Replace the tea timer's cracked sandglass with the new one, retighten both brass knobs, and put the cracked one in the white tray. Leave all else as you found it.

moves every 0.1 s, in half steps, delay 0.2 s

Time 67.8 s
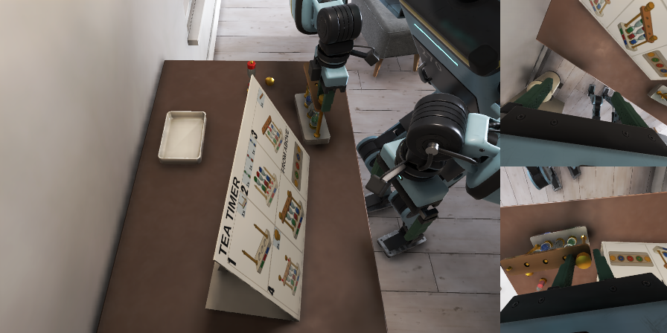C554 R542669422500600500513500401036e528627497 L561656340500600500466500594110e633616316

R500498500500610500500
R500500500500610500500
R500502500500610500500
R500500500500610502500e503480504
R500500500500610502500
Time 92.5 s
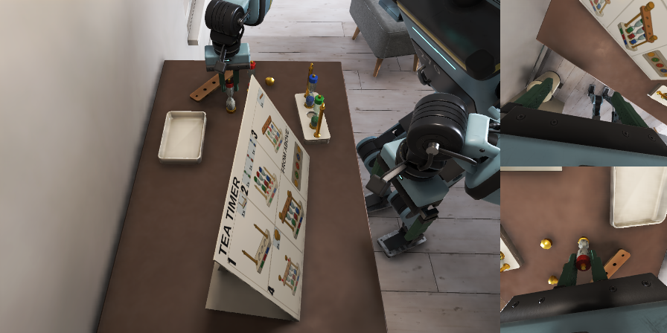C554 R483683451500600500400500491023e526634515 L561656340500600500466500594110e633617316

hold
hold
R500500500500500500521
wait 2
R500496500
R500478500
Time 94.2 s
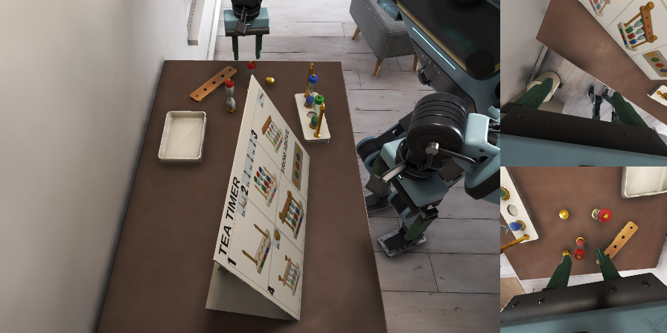C554 R496668468499600500400499491047e530628536 L561656340500600500466500594110e633617316

hold
hold
hold
hold
R500512500
R500524500
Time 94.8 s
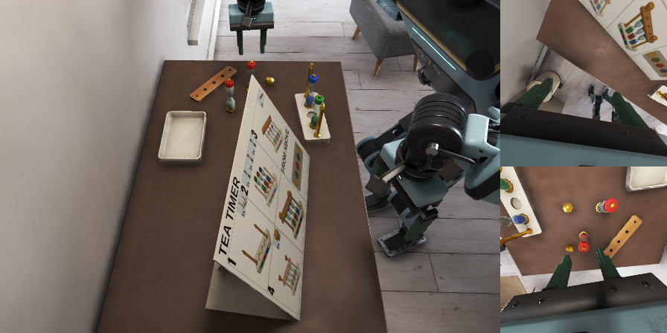C554 R498667470500600500400500491047e531628539 L561656339500600500466500594110e633617316

R500536500
R498542500
R498544500
R500540500e498510500
R500540500
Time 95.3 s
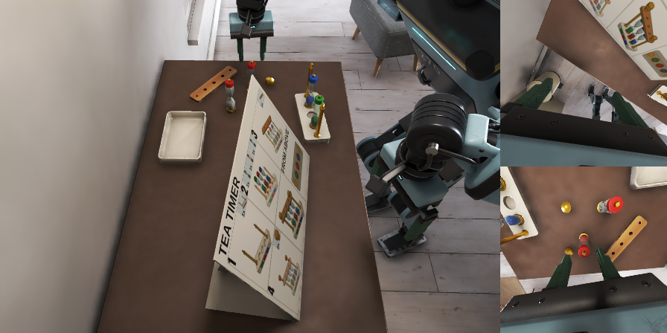C554 R498674470500600500400500491047e531631539 L561656340500600500466500594110e633617316

R500536500500500500500
R500522502
R500506500500500500470
hold
hold
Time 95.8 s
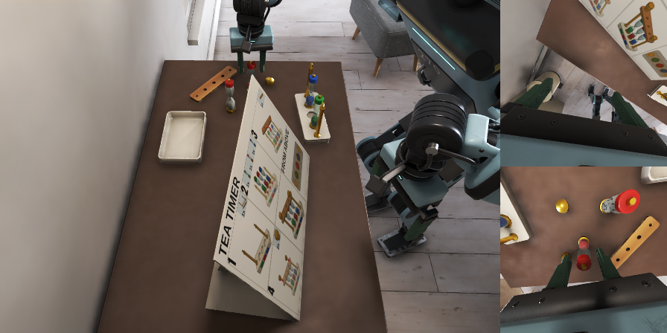C554 R498683470500600500400500491047e530634540 L561656340500600500466500594110e633617316

hold
hold
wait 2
R505478495
R512454487
R529442465
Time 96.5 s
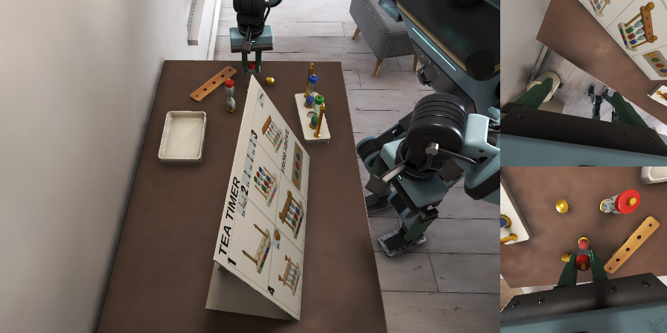C554 R498683470500600500400500491023e530634540 L561656340500600500466500594110e633617316

R548446446
R557454433
R560464427e493470449
R564484426
R564504428
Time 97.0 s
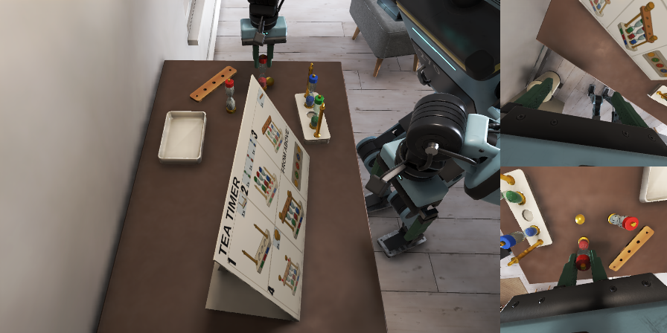C554 R506672462500600500400500491023e529628533 L561656340500600500466500594110e633617316

R555516437
R543516451
R531514468
R525510481
R527508494
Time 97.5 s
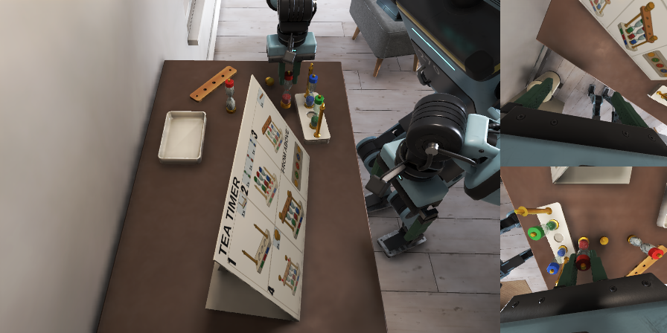C554 R523671443500600501400500491023e527626519 L561656339500600500466500594110e633618316

R534508501
R538508503
R536508503
R522506501
R508502501
